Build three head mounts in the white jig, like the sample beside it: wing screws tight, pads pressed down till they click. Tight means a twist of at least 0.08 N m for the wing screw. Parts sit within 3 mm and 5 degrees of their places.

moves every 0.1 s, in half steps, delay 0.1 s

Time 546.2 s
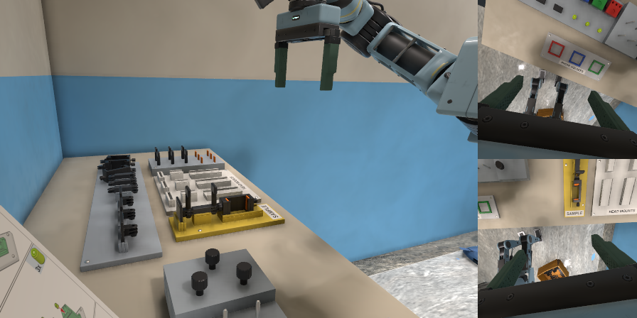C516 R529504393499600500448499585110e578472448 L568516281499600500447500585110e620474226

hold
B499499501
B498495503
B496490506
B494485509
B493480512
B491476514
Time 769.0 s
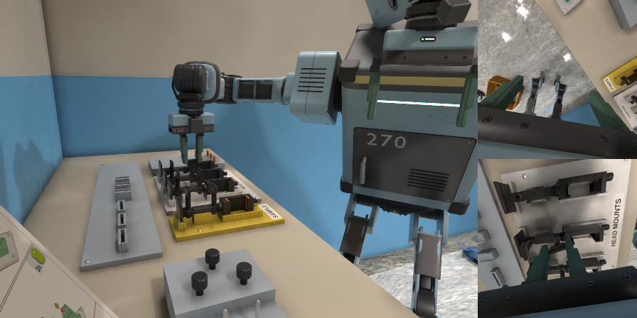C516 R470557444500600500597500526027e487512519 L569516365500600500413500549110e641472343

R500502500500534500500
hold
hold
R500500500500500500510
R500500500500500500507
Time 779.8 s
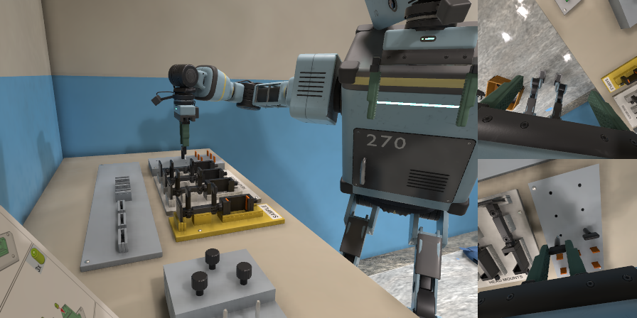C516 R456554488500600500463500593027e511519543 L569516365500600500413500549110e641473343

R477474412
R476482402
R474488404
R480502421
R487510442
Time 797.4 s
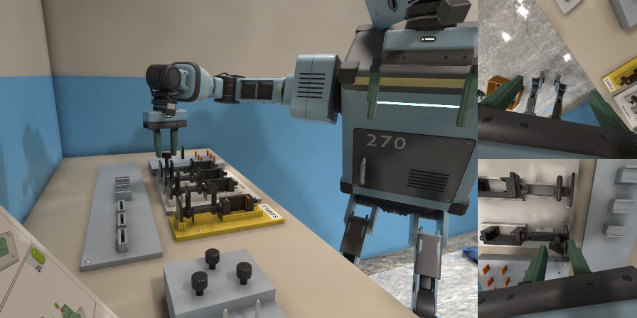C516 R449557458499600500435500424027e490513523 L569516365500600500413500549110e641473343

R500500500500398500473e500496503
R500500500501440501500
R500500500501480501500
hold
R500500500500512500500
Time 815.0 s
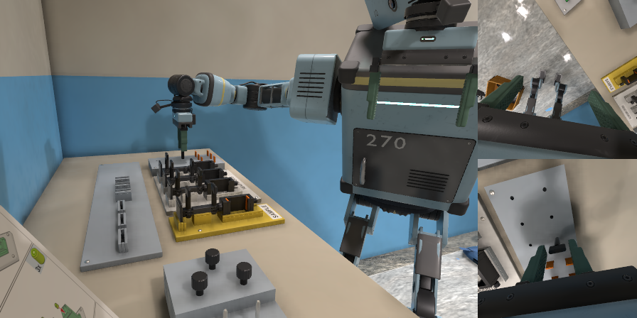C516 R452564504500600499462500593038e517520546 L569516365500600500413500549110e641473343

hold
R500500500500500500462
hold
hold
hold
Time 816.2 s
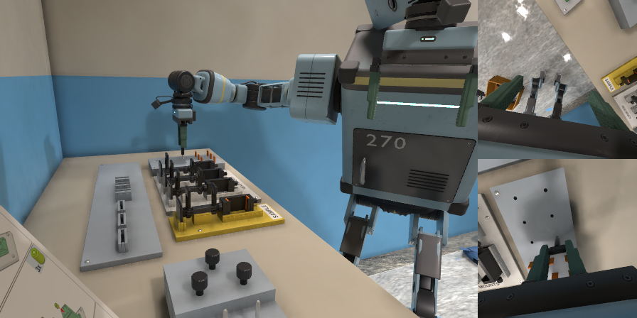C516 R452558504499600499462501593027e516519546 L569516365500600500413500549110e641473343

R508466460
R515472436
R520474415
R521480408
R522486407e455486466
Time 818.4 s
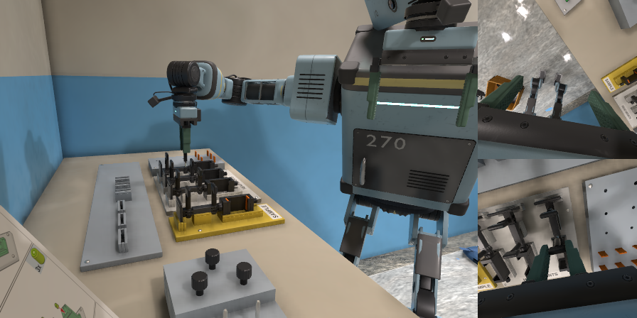C516 R462554463500600499462500593027e497514532 L569516365500600500413500549110e641473343

R499510501
R500512500
R500512500
R500508500
hold
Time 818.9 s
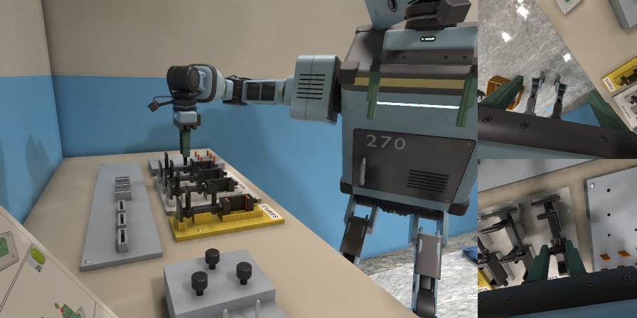C516 R462557463500600499462501593027e498515532 L569516365500600500413500549110e641473343

hold
R500500500501548499500
R500500500501594499500e497496497
R500500500500608500500
R501502501500610500500
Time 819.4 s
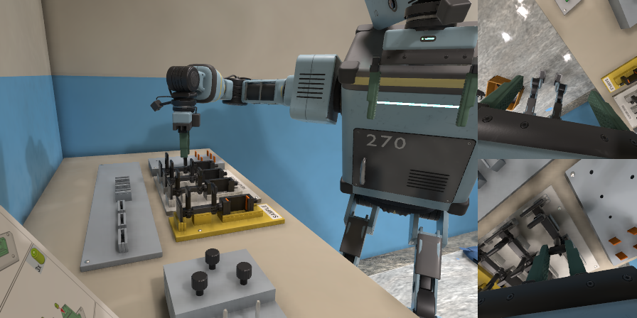C516 R462557463500600500507500600027e498514532 L569516365499600500413500549110e641473343

R501502501500610500500e500500500
R500500500500610500500
R500500500500610500500
R500500500500610500500e500496503
R500500500500610500500
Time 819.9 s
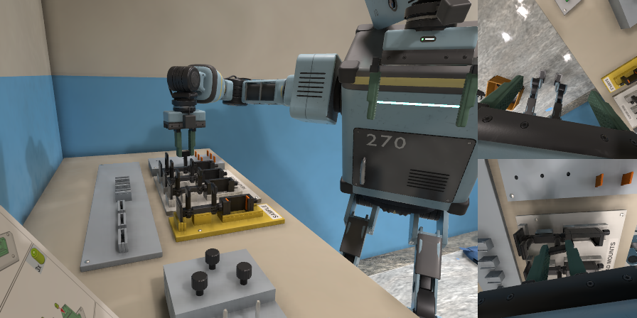C516 R462557464500600500590500544027e498515532 L569516365500600500413500549110e641473343

R500500500500602500510
R499500501500564500507
R499500501500522500500
R500500500500504500500
R501500499500492500500
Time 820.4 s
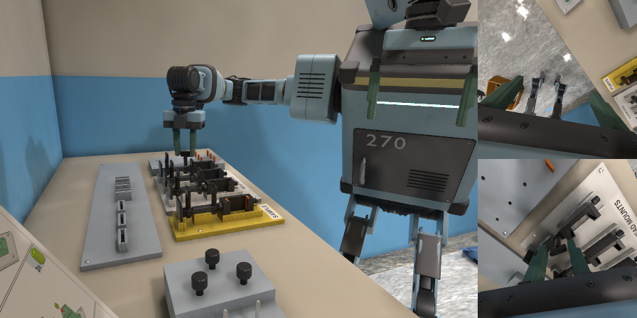C516 R462557464500600500599500485034e498515532 L569516365499600500413500549110e641473343

R500500500500452500500
R500500500500410500500e500498500
R500500500500392500500
R500500500500388500500
R500500500500388500500e499498499
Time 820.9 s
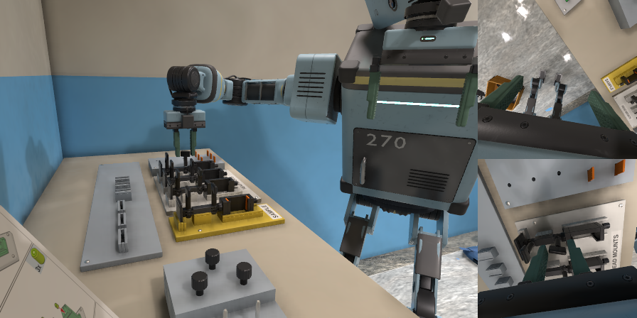C516 R462557464500600500587500550034e498515532 L569516365500600500413500549110e641473343

R500498500500388500500
R500498500500386500500
R500500500500386500500e499498499
R500500500500388500500
R500498500500388500500
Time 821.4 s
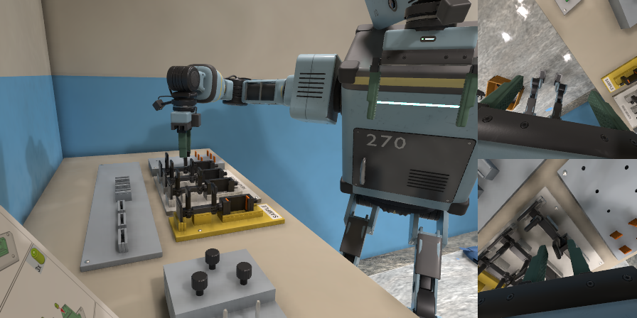C516 R462557464500600500487500599034e498515532 L569516365500600500413500549110e641473343

R500498500501388501500e499498499
R500500500501388501500
R500500500500388500500
R500500500500388500500e499498499
R500498500500388500500
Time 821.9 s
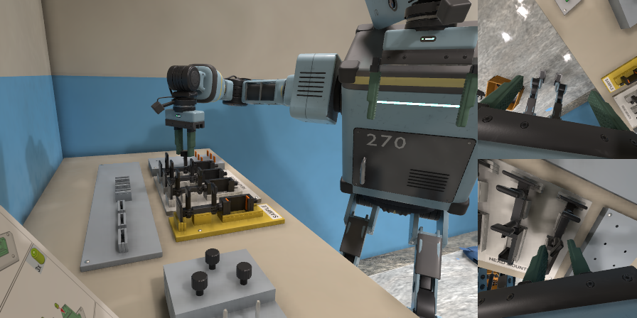C516 R462557464500600500411500546034e498515532 L569516365500600500413500549110e641473343

R500498500500388500500
R500498500500388500500e499498499
R500500500501388501500
R500500500501388501500
R500500500500386500489e499498499
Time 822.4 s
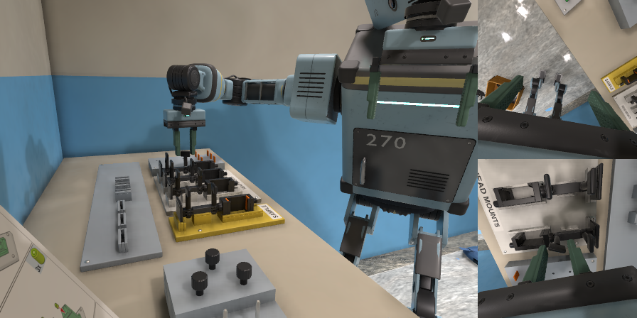C516 R462557464500600500423500436034e498515532 L569516365499600500413500549110e641473343

R500498500500386500500
R500498500500396500476
R500500500500436500500
R500500500500478500500
hold
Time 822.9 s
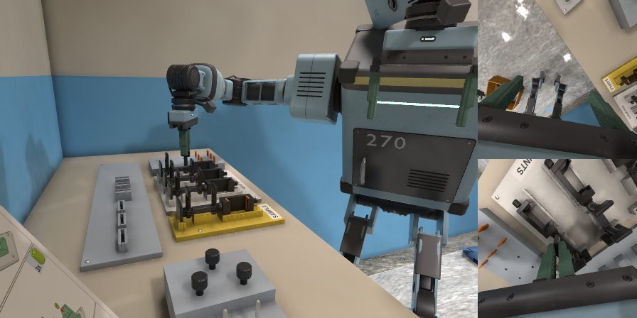C516 R462556464500600500485500401006e498515532 L569516365500600500413500549110e641473343

R500500500500508500500
R500500500500548500500e500492503
R500502500500590500500
R500502500500608500500
R500500500500612500500
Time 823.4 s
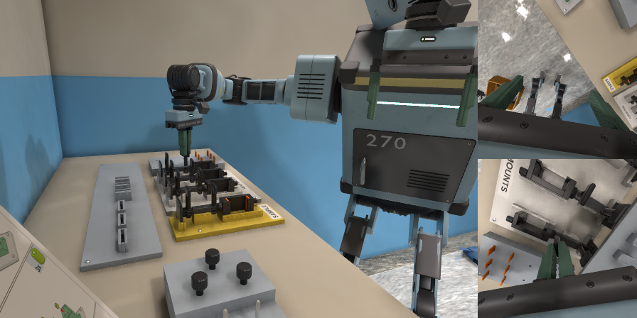C516 R462556464500600500443500418006e498514532 L569516365499600500413500549110e641473343

R500500500500612500500e499498499
R500500500500612500500
R500500500500612500500
R500500500500612500500e500496503
R499500501500612500500
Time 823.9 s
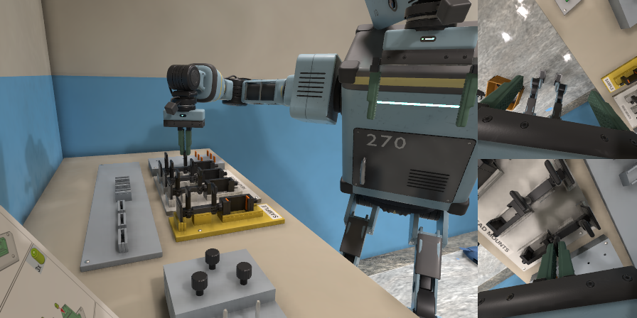C516 R462556464500600500401500511006e497515532 L569516365500600500413500549110e641473343

R500500500500612500500
R500502500499614501500
R500502500499614501500e500496500
R499500501500612500500
R499500501500612500500
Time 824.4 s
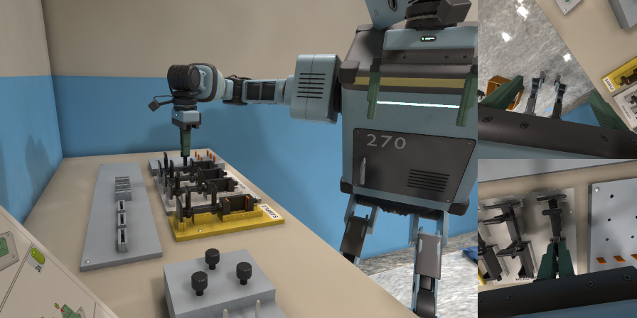C516 R462557463500600500462500592006e498514532 L569516365499600500413500549110e641473343

R499502501500612500500
R499502501500612500500e499498499
R499502501500614500500
R499502501500614500500
R499502501503612500500e499496501
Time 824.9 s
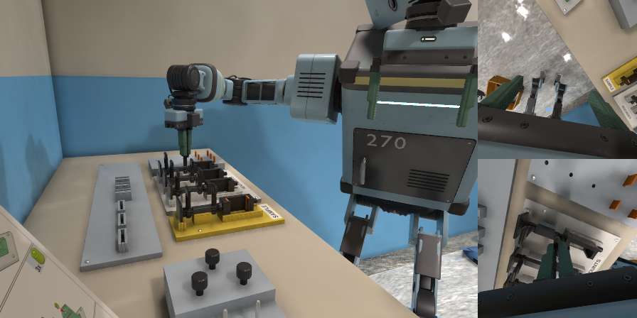C516 R462557463500600499571501571006e498515532 L569516365500600500413500549110e641473343

R500502503503612500500
R500502503501612499500
R500502503500606500500e500498500
R500502503501566501500
R500502503503522500500
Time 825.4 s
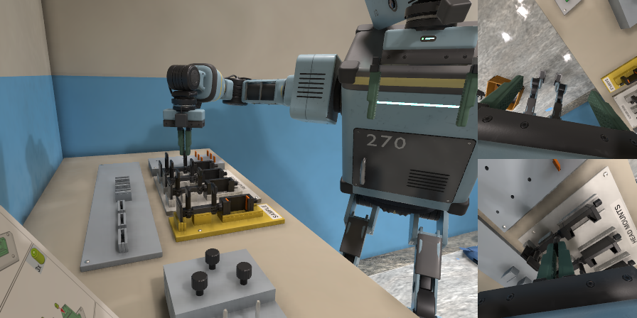C516 R462557463499600499599500489006e498514532 L569516365499600500413500549110e641473343

hold
hold
R500502503501500499512
hold
hold
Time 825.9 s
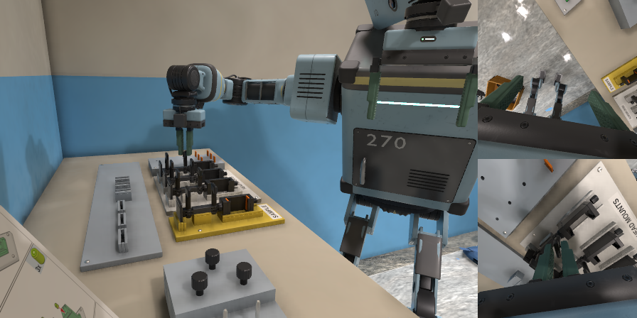C516 R462557464500600499599500484018e498514532 L569516365500600500413500549110e641473343

R500498500501498501500
R500498500501490501516
R500500500500452500500
R500500500500410500500
R500500500500392500500e500500500
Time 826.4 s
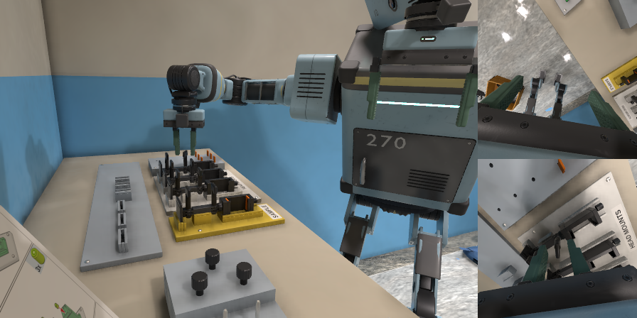C516 R462557464500600500599500510034e498514532 L569516365500600500413500549110e641473343

R500500500500388500500
R500500500500388500500e499498499
R500500500500388500500
R500500500500388500500
R500500500500388500500e499496499
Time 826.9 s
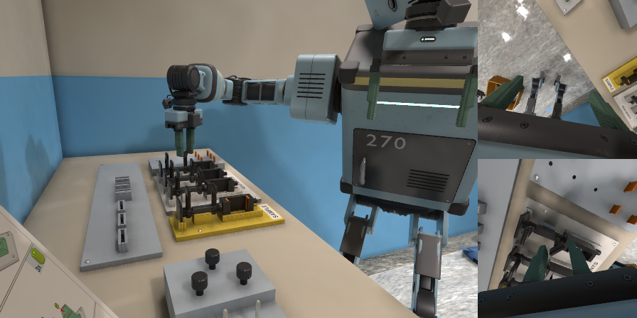C516 R462557464500600500540500592034e498515532 L569516365500600500413500549110e641473343

R500500500500386500500
R500500500500386500500
R500500500501388501500e499500499
R500500500501388501500
R501500499500388500500
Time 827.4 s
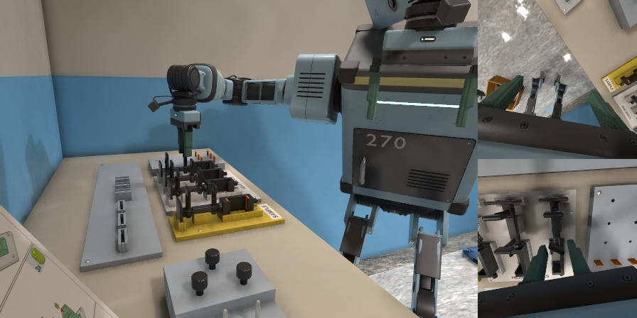C516 R462557464499600500438500578034e498515532 L569516365500600500413500549110e641473343

R500500500500388500500e499496499
R500500500500388500500
R500498500500388500500
R500498500501388501500
R500500500501388501500e500496503
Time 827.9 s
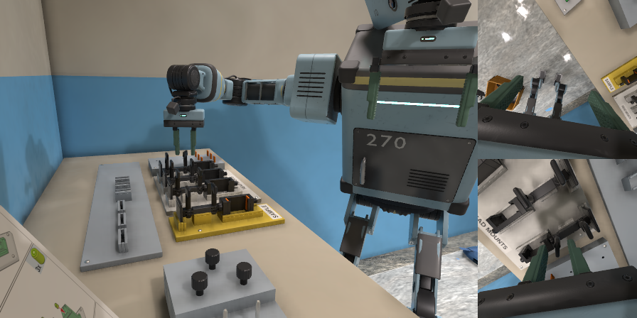C516 R462556464500600499401500483034e498515532 L569516365500600500413500549110e641473343

R500500500500386500500
R500500500500388500500
R500500500500388500500e499498499
R500500500500396500466
R500500500500436500500
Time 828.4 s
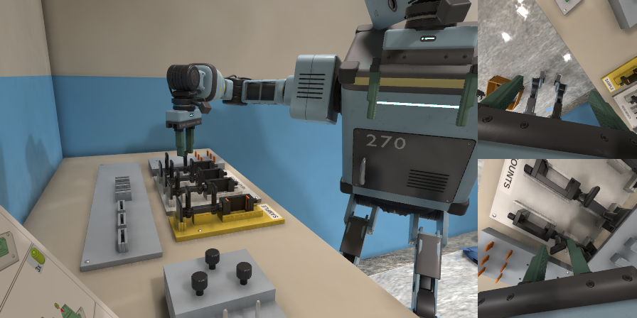C516 R462556464500600500476500403028e498514532 L569516365499600500413500549110e641473343

R500500500501478501500
hold
R500500500500508500500
R500500500499548499500
R500500500500590500500e501496504
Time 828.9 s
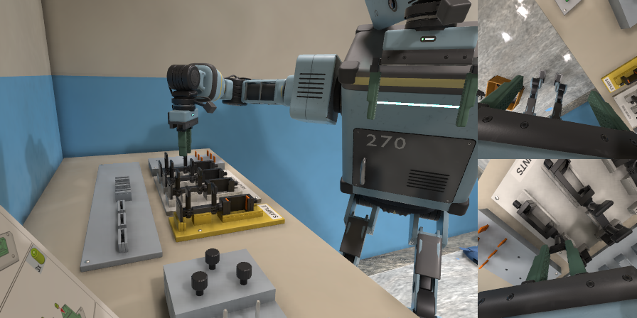C516 R462556463500600500478500402027e498514532 L569516365500600500413500549110e641473343

R499500501500608500500
R500500500500612500500
R500500500500612500500
R500500500500612500500e499498499
R499500501500612500500
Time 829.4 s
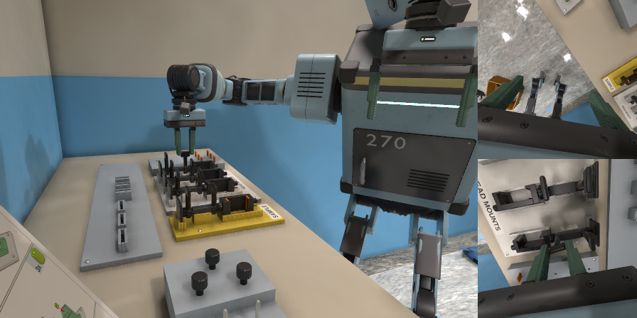C516 R462556463500600500405500468027e498515532 L569516365500600500413500549110e641473343

R499500501500612500500
R499500501500614500500e499498499
R499502501500614500500
R499502501500612500500
R499500501501612499500e499494501
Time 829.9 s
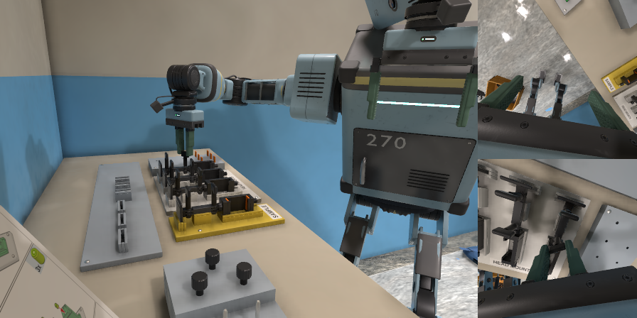C516 R462557463500600499427501568027e498515532 L569516365499600500413500549110e641473343

R501502501501612499500
R501502501501612501500
R500502503500612500500
R499502501501614499500e499496501
R499502501501614499500
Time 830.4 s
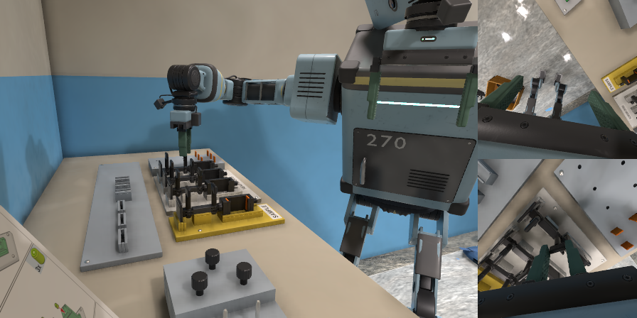C516 R462557463500600499535501594027e498514532 L569516365499600500413500549110e641473343

R500502500501612499500
R501502501500612500500
R501502501500612500500e500498500
R500502500500612500500
R500502500501604499500
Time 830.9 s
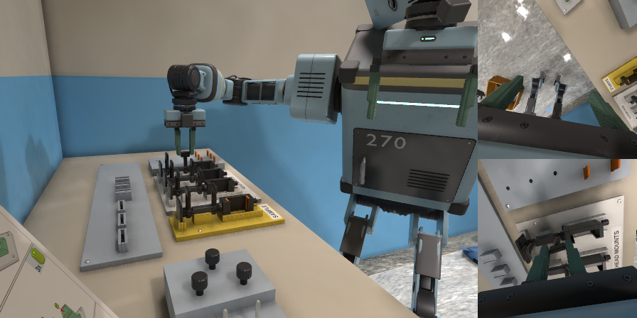C516 R462557464499600499597501525027e498515532 L569516365499600500413500549110e641473343

R499502501500566500500
hold
R500502500500504500500
hold
hold
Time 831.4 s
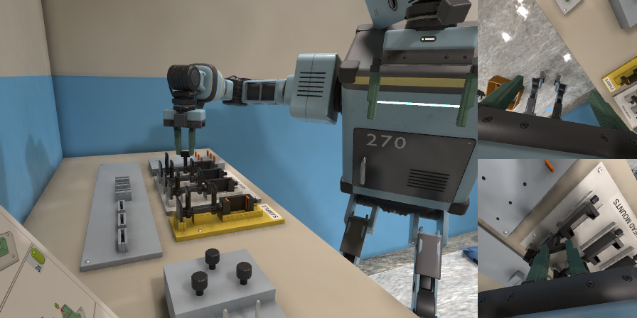C516 R462557464499600500599501485027e498515532 L569516365500600500413500549110e641473343

R500502500500498500510
R500502500500498500507
hold
hold
R500498500500492500500
